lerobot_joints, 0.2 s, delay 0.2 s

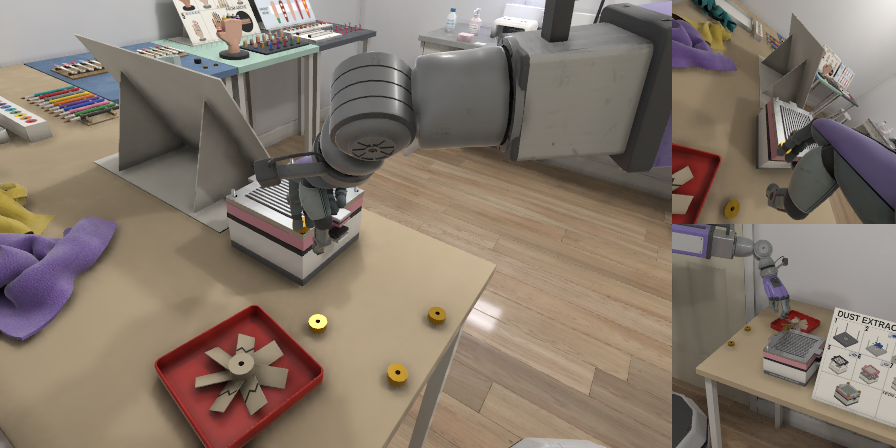R joints -25 80 56 -36 -66 73, 626 165 900, -1 -1 -100, 80 -60 0, 39, tips 14 21 121, 24 75 123, 7 75 123, -8 31 75, -18 31 68. Torso joints 695. Base. Camera 391 517 1216, 40 -71 -58, -85 -52 5
{"j1.pos": -24.7, "j2.pos": 79.9, "j3.pos": 56.3, "j4.pos": -35.9, "j5.pos": -65.8, "j6.pos": 72.7, "grip.pos": 41, "thumb_x.pos": 14.2, "thumb_y.pos": 21.0, "thumb_z.pos": 121.5, "index_x.pos": 24.0, "index_y.pos": 74.7, "index_z.pos": 122.8, "middle_x.pos": 6.7, "middle_y.pos": 74.5, "middle_z.pos": 122.6, "ring_x.pos": -8.2, "ring_y.pos": 31.1, "ring_z.pos": 75.1, "little_x.pos": -17.9, "little_y.pos": 30.6, "little_z.pos": 67.7, "t1.pos": 694.6, "forward.pos": 0.0, "left.pos": 0.0, "turn_left.pos": 0.0}

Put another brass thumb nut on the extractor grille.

{"j1.pos": -24.0, "j2.pos": 70.9, "j3.pos": 23.9, "j4.pos": -29.6, "j5.pos": -42.9, "j6.pos": 50.4, "grip.pos": 41, "thumb_x.pos": 14.2, "thumb_y.pos": 20.5, "thumb_z.pos": 121.5, "index_x.pos": 23.9, "index_y.pos": 73.9, "index_z.pos": 122.7, "middle_x.pos": 6.7, "middle_y.pos": 74.9, "middle_z.pos": 122.7, "ring_x.pos": -8.8, "ring_y.pos": 31.1, "ring_z.pos": 77.1, "little_x.pos": -17.9, "little_y.pos": 31.7, "little_z.pos": 69.7, "t1.pos": 694.7, "forward.pos": 0.0, "left.pos": 0.0, "turn_left.pos": 0.0}
